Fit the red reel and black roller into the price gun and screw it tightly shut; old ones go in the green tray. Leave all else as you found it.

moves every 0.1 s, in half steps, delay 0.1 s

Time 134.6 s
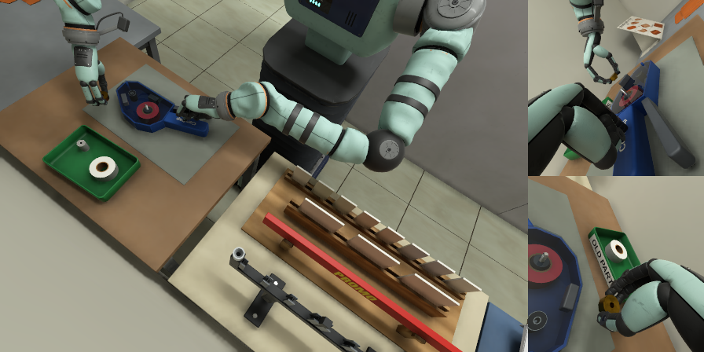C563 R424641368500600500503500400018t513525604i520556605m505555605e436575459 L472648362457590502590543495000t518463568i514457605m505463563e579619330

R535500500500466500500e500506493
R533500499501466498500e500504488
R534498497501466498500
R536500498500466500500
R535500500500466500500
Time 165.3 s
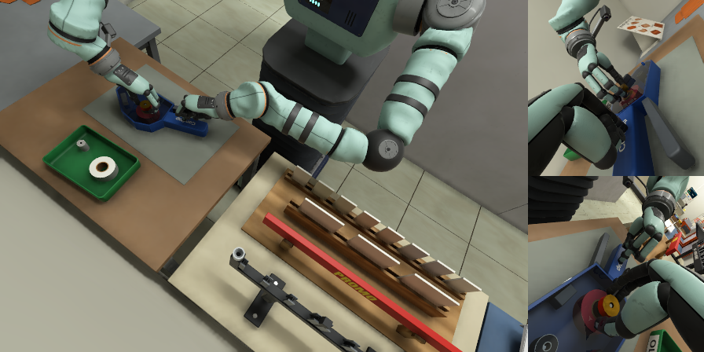C563 R446646368501600499596499471029t512519605i520560605m506560605e437589441 L472648362457590502590543495000t518463568i514457605m505463563e579619330

R500496500501422503500t500505500i500494500m500495500 Li500500499
R502496501501456503500t500501500i500497500 Li500500499
R501498503502516501500t501506498i499497499m500498499 Li500500499
R499500502502576501500t501512496i499494498m500496498e478494557 Li500500499
R497500501502602501500t502518494i499493497m499494497 Li500501499
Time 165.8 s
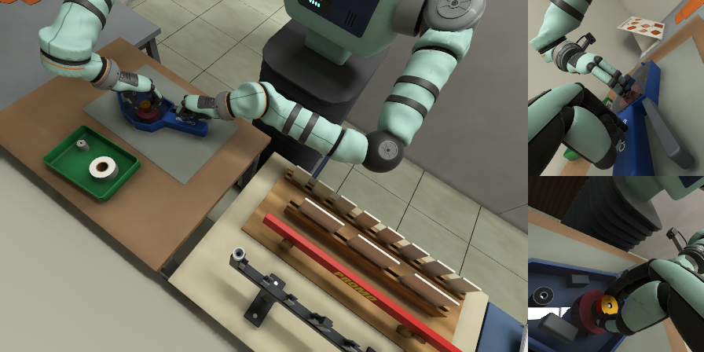C563 R447646368501600499598499520020t512522605i520555606m506555605e441590429 L472648362456590503590544495000t518463568i514457605m505463563e579619330

R499498502500606500500
R499498502500604500500i498492498m500494498 Li500500499
R500498500498600499500e490472577 Li500500499
R502498501498592499500t505515496m500494498 Li500500499
R502498501499586497500 Li500500499
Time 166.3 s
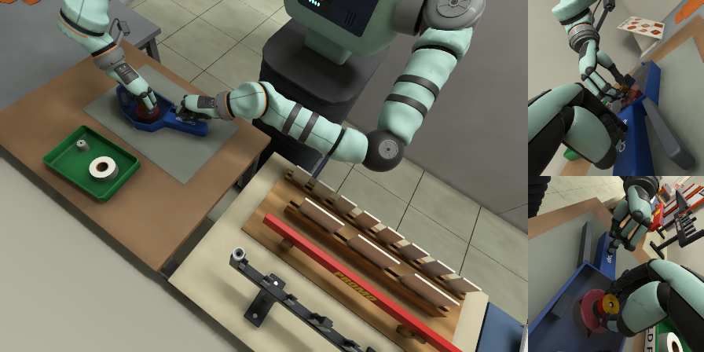C563 R446646368499600500572500431017t511524604i520555605m505554604e436585452 L472648362457590502590543495000t518463568i514457605m505463563e579619330

R500498500498580499500 Li500500499
R502498501500576500500 Li500500499
R503498502501576498500 Li500500499
R504500500501578498500 Li500500499
R504500500500584500500 Li500500499
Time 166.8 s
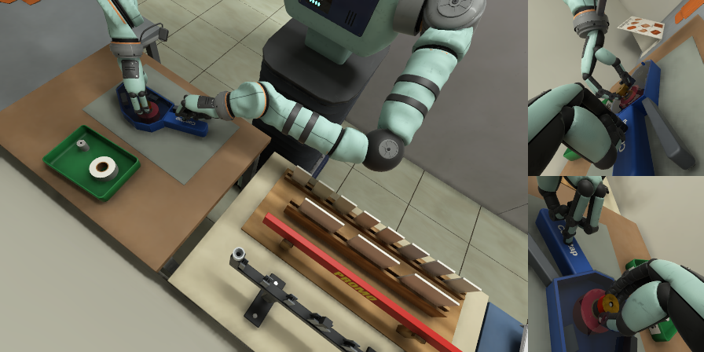C563 R446646368500600501504501400017t512525604i520555606m505554604e436576459 L472648362457590502590544495000t518463568i514457605m505463563e579619330

R503498499497592501500 Li500500499
R503498499497600501500 Li500500499
R503498499500604500500t503513496m500495498 Li500500499
R502498497499578502500t501505499i500496499m500498499e504508438 Li500500499
R502498497499542502500t499500500i500501500m500501500 Li500500499
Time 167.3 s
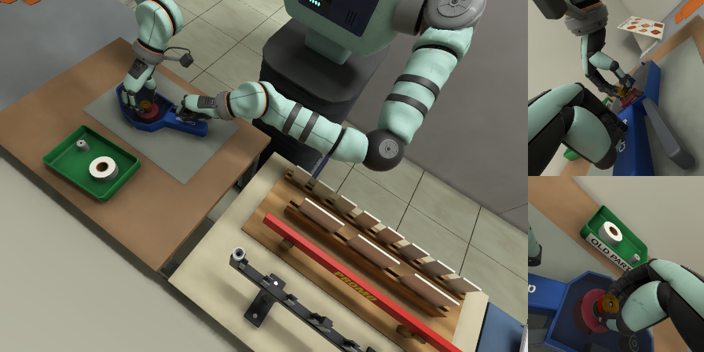C563 R446646369501600500425501434017t512525604i520555606m505554604e436580450 L472648362457590502590543495000t518463568i514457605m505463563e579619330

R501498498500486500500t500499500 Li500500499
R500500500500428500500t501499500i500502500m500502500 Li500500499
R499500502500402500500t501498500i500503500m500502500 Li500500499
R500498500500400500500t501496500i500505500m500505500 Li500500499
R501498498500406500500t501494500i500505500m500507500e501476531 Li500500499
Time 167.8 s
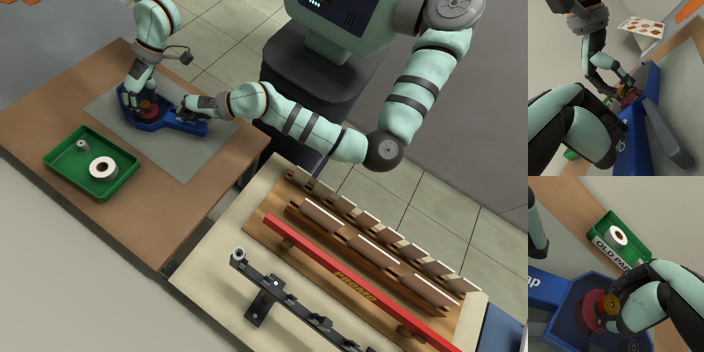C563 R446646369500600500446501416023t511522604i520558606m505557605e435579455 L472648362457590502590544495000t518463568i514457605m505463563e579619330

R500498500498412499500i500503500m500505500 Li500500499
R498498499498420499500 Li500501499
R498498496498426499500
R498498496498426499500
R499498497498422499500
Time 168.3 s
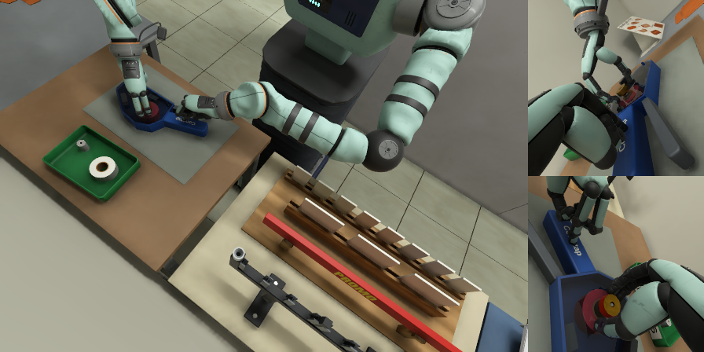C563 R446646368500600500524500403033t512517604i520562606m505563605e436576458 L472648362457590502590544495000t518463568i514457605m505463563e579619330

R501498498500416500500
R503498499500410500500t500502500i500498499m500499500
R503498499500404500500t501503499i500497499
R501500498500398500500t501508499i500496499m500498500e515520411
R501500498500394500500t500503500i500497500m500497500 Li500500499
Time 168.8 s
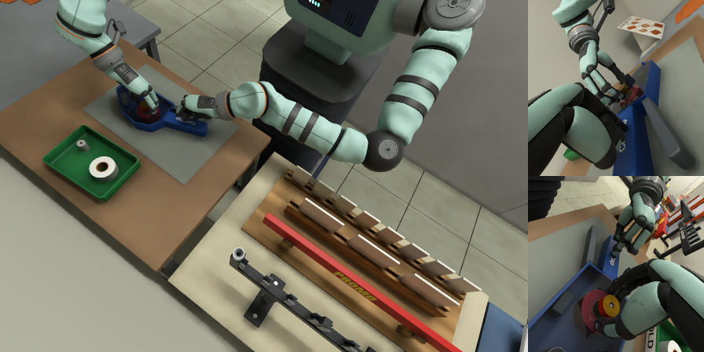C563 R446646368500600499588499452031t513518604i520561605m505562605e436586446 L472648362457590502590543495000t518463568i514457605m505463563e579619330

R501498498501394503500t500502501i500497501m500492501 Li500500499
R501498498501420503500t500497501i500497501m500496501 Li500500499
R501498498501454503500i500496500m500495500 Li500500499
R502498501502480501500t500502499i500498499m500499499 Li500500499
R499498502502494501500t500510498i499496499m500496498 Li500501499
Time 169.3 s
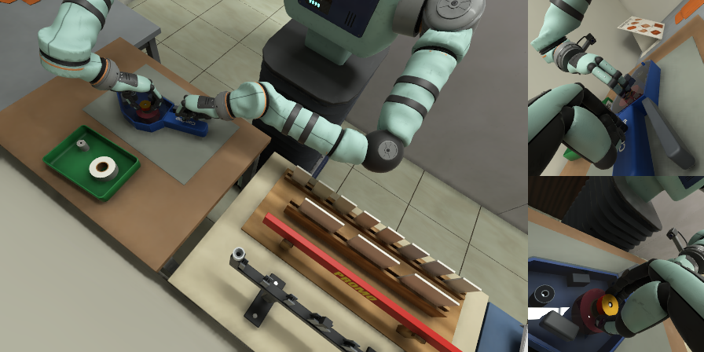C563 R446646368501600499595499530024t513520605i520557606m505556606e442589427 L472648362457590503590544495000t518463568i514457605m505463563e579619330

Rt501515496i499494498m500494497 Li500501499
Rt501511498i499495499m500496499
R500498500502504501500t501510498i499494499m500495499
R500500500502538501500
R500500500500580500500t500512497i499493498m500494498
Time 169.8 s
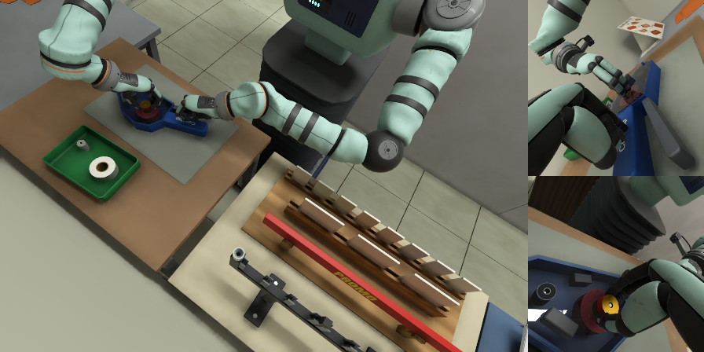C563 R446646368501600500595500531019t513523604i520555605m505554605e442589426 L472648362457590502590544495000t518463568i514457605m505463563e579619330

R499500502500602500500t501513497m500494498
R499500502500606500500t501515496i499493498m500493498
R497500501498602499500t502516495i499493498m500493497
R497500501498598499500
R500500500498592499500 Li500501499
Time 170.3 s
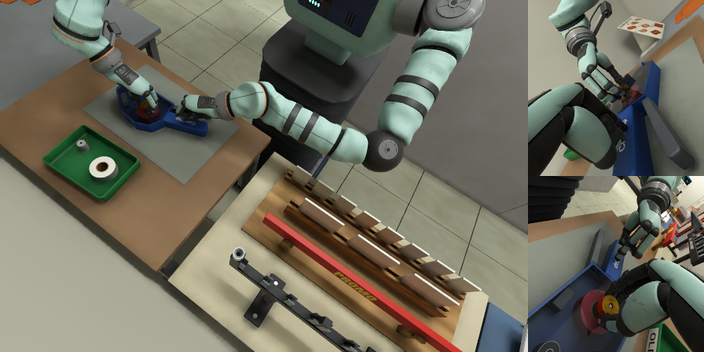C563 R446646368500600500584500445018t512523604i520554605m505554605e436587448 L472648362457590502590544495000t518463568i514457605m505463563e579619330

R500500500498584499500
R500500500499578497500
R500500500501574498500
R502500501501574498500
R502500501500578500500
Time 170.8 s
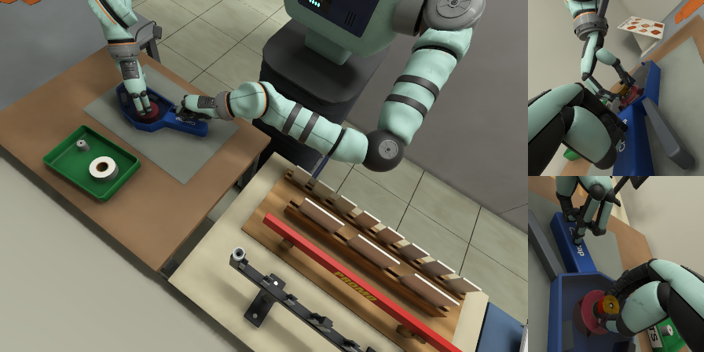C563 R446646368500600500519500402018t512523604i520554605m505554605e436578459 L472648362457590502590544495000t518463568i514457605m505463563e579619330

R502500501500586500500
R500500500500594500500t504515496m499491497
R500500500500600500500
R500500500502602501500t504512497i499493498m500492497
R500500500502578501500t501505499i500497499m500497499
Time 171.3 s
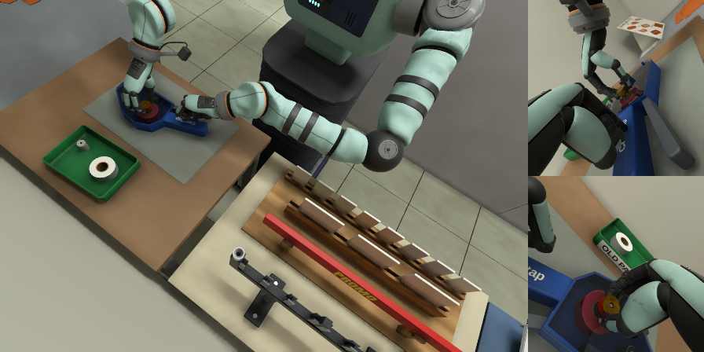C563 R446646368501600499439500421018t512524604i520554605m505555605e435580455 L472648362457590502590543495000t518463568i514457605m505463563e579619330

R503498499502542501500t499500500i500501500m501501500
R502500501502484501500t499499500m500502500
R500500500502428501500t499498500i500502500m500502500
R499500502502404501500t499498500i500502500m500502500e497482561
R497500501500398500500t500496500i500505500m500504500
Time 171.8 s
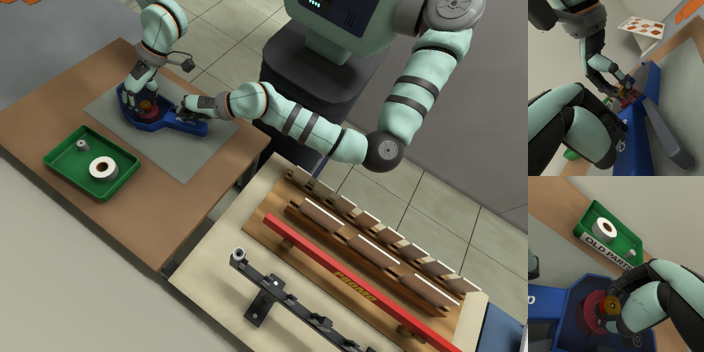C563 R447646368501600500430500428022t512522604i520556605m505557605e436582452 L472648362456590503590544495000t518463568i514457605m505463563e579619330

R497500501500404500500t501495500i500506500m500505500
R497498501500412500500i500504500m500505500
R497498498500420500500m500503500
R496498495497426501500m500501500
R498498496498426499500m500499500
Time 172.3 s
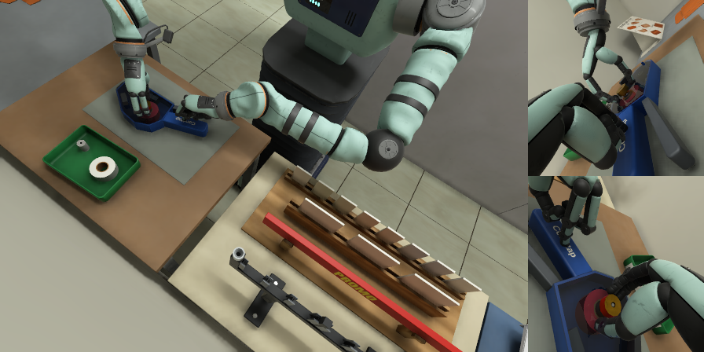C563 R446646369500600501510501401033t512517604i520562605m505563605e436577459 L472648362457590502590544495000t518463568i514457605m505463563e579619330

R499498497500422500500
R501498498500416500500
R503498499500410500500t501501500i500498500m500499500
R503498499500404500500t501503500
R501500498500398500500t500501500i500499500
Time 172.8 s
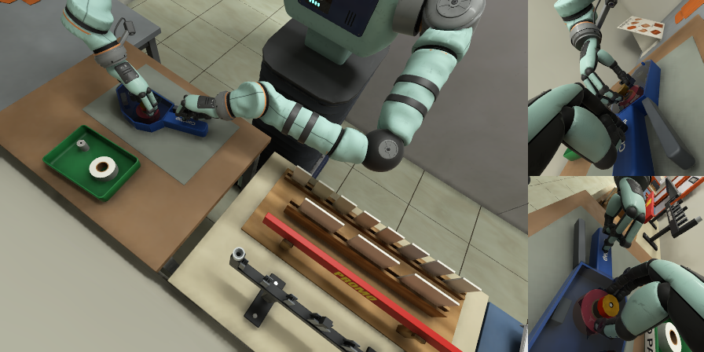C563 R446646368500600500577500437033t512517604i520562605m505562605e436586451 L472648362457590502590543495000t518463568i514457605m505463563e579619330

R501500498500394500500t500504500i500495500m500495500e522510402
R501498498501394503500t500504500
R501498498501420503500i500495500m500495500
R500498500502458501500t500504500i500495500m500495500
R499498502502516501500t500504500m500495500
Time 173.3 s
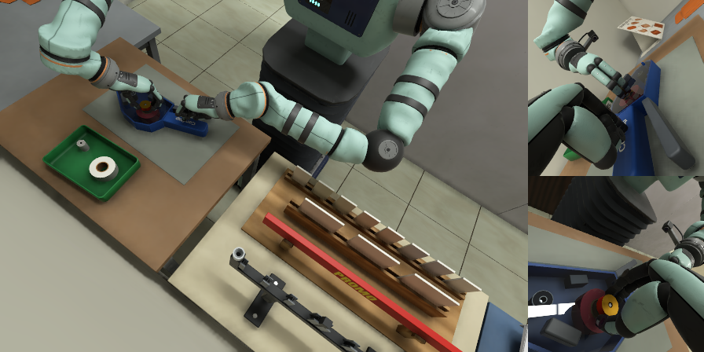C563 R446646368501600499597499523023t513521604i520556605m505557605e441589428 L472648362457590503590544495000t518463568i514457605m505463563e579619330

R499498502502574501500t500504499i499498499m500499499
R498500503502600501500t501510497i499496498m500498498
R499500502500606500500t503516495i499493497m500495497e476484593
R499498502500604500500t504515496i499493498
R499498502500598500500t504515496i499492498m500494498
